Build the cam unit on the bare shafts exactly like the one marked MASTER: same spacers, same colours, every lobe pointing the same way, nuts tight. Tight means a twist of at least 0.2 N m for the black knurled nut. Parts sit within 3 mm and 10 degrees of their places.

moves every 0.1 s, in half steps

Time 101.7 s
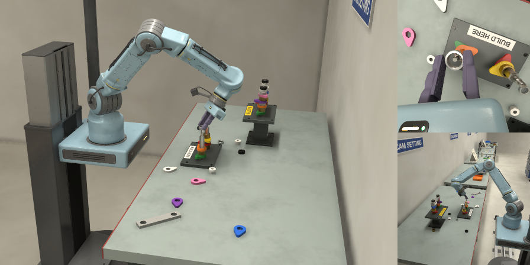C522 R504664669446582482468500595025e460580674

R500546500e515526479
R500536500
R500526500
R500520500
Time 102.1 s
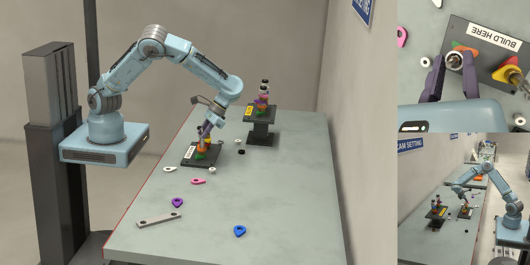C522 R503671669446582482468500595025e462585670

R500522500
R500530500
R500534500
R502532501
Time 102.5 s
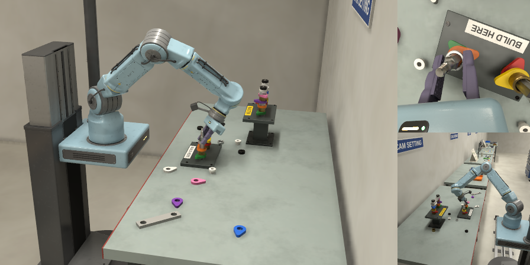C522 R503678669446582482468500595025e465588669

R500524500
R500514500
R500508500
R500506500
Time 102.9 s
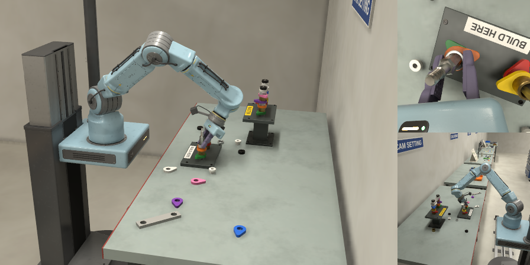C522 R503681669446582482468500595025e466590668

hold
hold
hold
R500500500500500500511
hold
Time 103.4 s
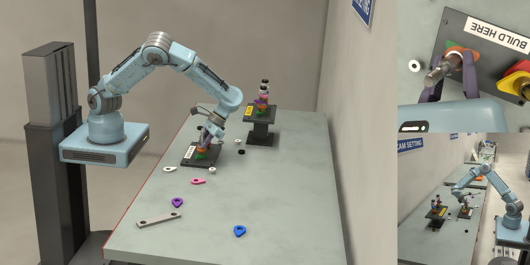C522 R503681669446582482468500595029e466590668

hold
hold
R503490502
R507472508e495490506
